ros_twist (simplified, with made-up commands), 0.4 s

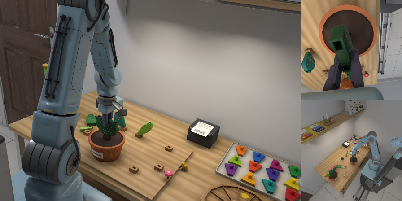R 386 100 923, -1 0 -100, -100 0 1, 17. Camera -291 -461 1439, 79 44 -42, 52 -85 10

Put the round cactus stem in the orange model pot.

twist: {linear: {x: 0.000, y: -0.001, z: -0.006}, angular: {x: 0.00, y: 0.02, z: 0.00}}
gripper: {position: 0.000}
